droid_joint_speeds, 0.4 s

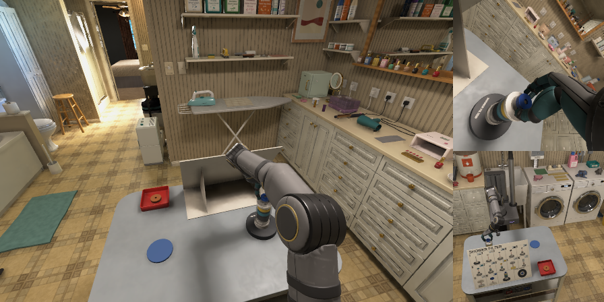R joints 20 32 27 78 -51 85 111, 525 -117 1022, 0 0 -100, -11 -99 0, 34, tips 13 16 104, 18 62 105, 4 62 105. Torso joints 542. Base. Camera 28 139 1538, 84 -19 -51, -22 -98 0

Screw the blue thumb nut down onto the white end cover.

[0.76, -0.59, 0.27, 0.79, 0.45, -1.61, -2.03, 0.58, 0.000, 0.000, 0.000, 0.000, 0.000, 0.000, 0.000, 0.000, 0.000, 0.000, 0.000, 0.000, 0.000]
